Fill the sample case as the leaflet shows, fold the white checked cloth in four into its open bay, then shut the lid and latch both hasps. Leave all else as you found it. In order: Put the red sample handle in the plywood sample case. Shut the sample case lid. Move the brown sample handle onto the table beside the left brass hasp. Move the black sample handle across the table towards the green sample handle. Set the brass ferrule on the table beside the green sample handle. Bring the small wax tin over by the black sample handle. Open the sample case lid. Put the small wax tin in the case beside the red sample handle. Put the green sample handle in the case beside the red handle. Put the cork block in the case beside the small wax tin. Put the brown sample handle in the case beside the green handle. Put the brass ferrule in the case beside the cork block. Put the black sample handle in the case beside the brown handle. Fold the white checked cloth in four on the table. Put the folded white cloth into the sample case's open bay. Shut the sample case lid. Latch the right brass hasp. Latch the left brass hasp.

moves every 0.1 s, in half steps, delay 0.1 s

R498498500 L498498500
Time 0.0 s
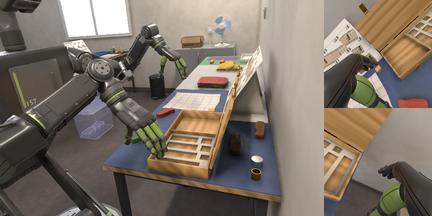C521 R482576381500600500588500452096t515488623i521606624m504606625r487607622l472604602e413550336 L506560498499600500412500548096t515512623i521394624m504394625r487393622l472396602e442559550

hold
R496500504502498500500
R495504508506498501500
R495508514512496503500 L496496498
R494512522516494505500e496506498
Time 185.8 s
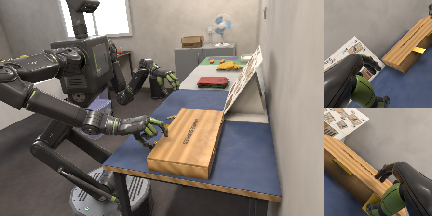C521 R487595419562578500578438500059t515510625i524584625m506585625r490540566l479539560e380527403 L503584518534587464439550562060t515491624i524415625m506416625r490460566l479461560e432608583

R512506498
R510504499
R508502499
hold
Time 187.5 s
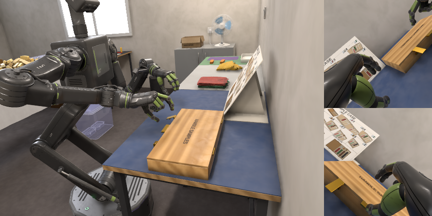C521 R495583451562579500579438499060t515509625i524584625m506585625r490540566l479539560e395535401 L503584518534587464439550562060t515491624i524415625m506416625r490460566l479461560e432608582

R534498588
R523510566
R513518541
R504514518
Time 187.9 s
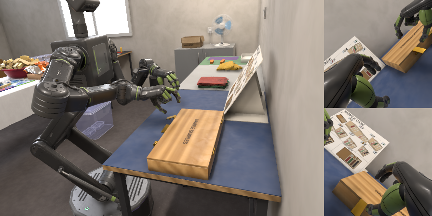C521 R503584469561579499579439499060t515509625i524584625m506585625r490540566l479539560e415546405 L503584518534587464439550562060t515491624i524415625m506416625r490460566l479461560e432607583

hold
hold
hold
R502506502500498500500
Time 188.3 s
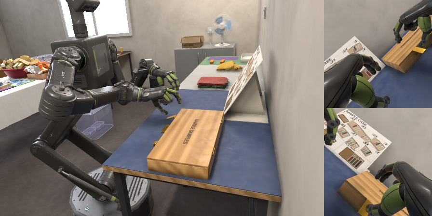C521 R503586471562579499579438499060t515509625i524584625m506585625r490540566l479539560e418548406 L503584518534587464439550562060t515491624i524415625m506416625r490460566l479461560e432607583

R506516501
R506524501
R504526501
R506524499
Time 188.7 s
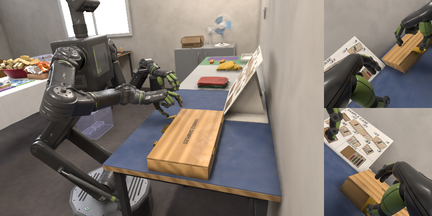C521 R505590471562579500579438500060t515509625i524584625m506585625r490540566l479539560e418550406 L503584518534587464439550562060t515491624i524415625m506416625r490460566l479461560e432607583

R508520499
R508516499
R510514499
R510510497e508498503
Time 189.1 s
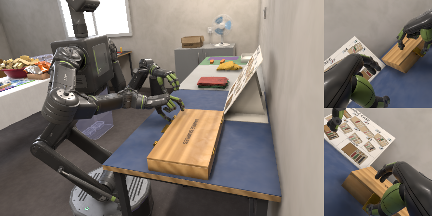C521 R506595470562579500579438500060t515509625i524584625m506585625r490540566l479539560e419552407 L503584518534587464439550562060t515491624i524415625m506416625r490460566l479461560e432607583

R510506497
R508504499
R506502499
hold
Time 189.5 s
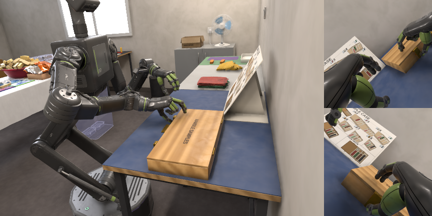C521 R508597470562579500579438500060t515509625i524584625m506585625r490540566l479539560e420552407 L503584518534587464439550562060t515491624i524415625m506416625r490460566l479461560e432607583

R502498502
hold
hold
R479490507
